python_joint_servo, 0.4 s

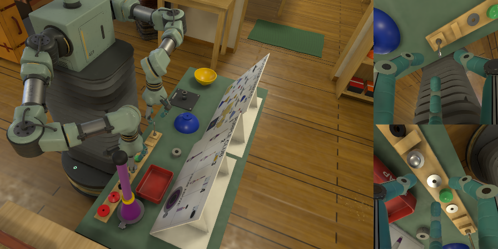R joints 76 60 -84 111 -132 106 78, 445 -322 51, -1 0 -100, -49 87 0, 52, tips 0 -41 147, 27 15 147, -27 15 147. L joints 97 -7 -96 80 -114 102 -35, 447 -135 135, -1 1 -100, 0 -100 -1, 48, tips 0 39 147, 25 -14 147, -25 -15 147. Torso joints 290. Base. Camera 810 -808 915, -21 64 -74, 92 38 7
right.servo_j([1.331, 1.041, -1.460, 1.939, -2.309, 1.853, 1.366])
right.gripper.move(0.052)
right.move_thumb(0.000, -0.041, 0.147)
right.move_index(0.027, 0.015, 0.147)
right.move_middle(-0.027, 0.015, 0.147)
left.servo_j([1.695, -0.126, -1.673, 1.395, -1.983, 1.786, -0.618])
left.gripper.move(0.048)
left.move_thumb(0.000, 0.039, 0.147)
left.move_index(0.025, -0.014, 0.147)
left.move_middle(-0.025, -0.015, 0.147)
torso.move(0.290)
base.move(0.000, 0.000, 0.000)

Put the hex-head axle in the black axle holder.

right.servo_j([1.313, 1.040, -1.465, 1.926, -2.318, 1.828, 1.353])
right.gripper.move(0.033)
right.move_thumb(0.000, -0.025, 0.146)
right.move_index(0.022, 0.012, 0.146)
right.move_middle(-0.021, 0.013, 0.146)
left.servo_j([1.682, -0.146, -1.678, 1.374, -1.992, 1.772, -0.610])
left.gripper.move(0.025)
left.move_thumb(0.000, 0.021, 0.146)
left.move_index(0.017, -0.010, 0.146)
left.move_middle(-0.017, -0.009, 0.146)
